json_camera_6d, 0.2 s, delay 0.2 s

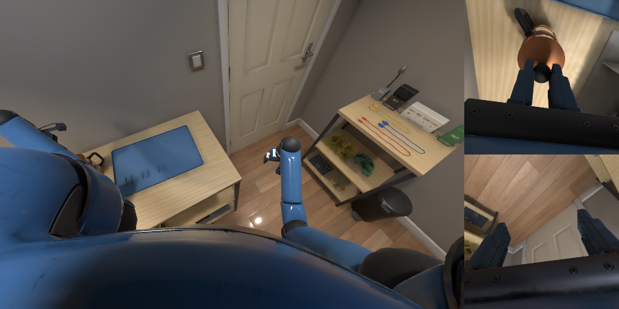R 224 36 811, 0 33 94, -100 -9 3, 94. L -736 7 692, 1 51 86, 51 74 -45, 23. Base. Camera 1659, 0 -51 -86
{"right": {"position": [0.224, 0.036, 0.811], "rotation": [-0.096, 0.940, -0.326, -0.995, -0.091, 0.031], "gripper": 0.094}, "left": {"position": [-0.736, 0.007, 0.692], "rotation": [0.863, -0.436, 0.256, 0.505, 0.738, -0.447], "gripper": 0.023}, "base": [0.000, 0.000, 0.000]}

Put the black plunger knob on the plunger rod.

{"right": {"position": [0.224, 0.036, 0.811], "rotation": [-0.096, 0.940, -0.326, -0.995, -0.091, 0.031], "gripper": 0.094}, "left": {"position": [-0.737, 0.009, 0.696], "rotation": [0.872, -0.423, 0.248, 0.490, 0.746, -0.451], "gripper": 0.000}, "base": [0.000, 0.000, 0.000]}
